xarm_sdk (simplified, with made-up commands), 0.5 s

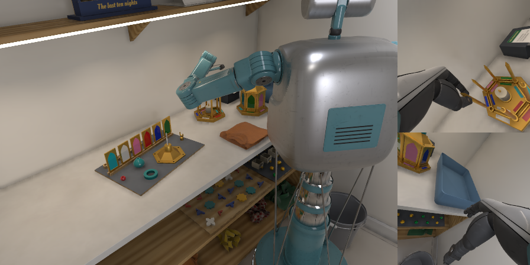R 399 -253 142, 0 0 -100, 100 0 0, 96, tips 15 -12 123, 21 106 124, 4 106 125. L 544 429 177, 4 4 -100, -88 -47 -6, 0, tips 15 -36 124, 16 -56 126, 7 -45 63. Base. Camera -878 512 733, 87 -4 -50, -8 -100 -6
right.set_servo_cartesian([399.2, -253.4, 141.8, -180.0, 0.0, 90.0])
right.set_gripper_position(850)
right.move_thumb(15.0, -12.0, 123.1)
right.move_index(21.2, 105.6, 124.3)
right.move_middle(4.0, 106.3, 125.3)
left.set_servo_cartesian([544.4, 429.3, 176.8, -176.8, 0.6, -61.7])
left.set_gripper_position(0)
left.move_thumb(15.3, -36.3, 124.3)
left.move_index(16.3, -55.9, 125.9)
left.move_middle(6.8, -44.8, 62.8)
base.move(0.0, 0.0, 0.0)

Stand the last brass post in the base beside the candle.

right.set_servo_cartesian([398.9, -253.3, 141.8, -180.0, 0.0, 90.0])
left.set_servo_cartesian([545.6, 427.1, 147.2, -176.6, 0.5, -62.1])
left.move_thumb(18.3, -47.3, 121.3)
left.move_index(18.1, -44.2, 121.8)
left.move_middle(6.8, -44.8, 62.6)
base.move(-0.1, 0.1, 0.0)
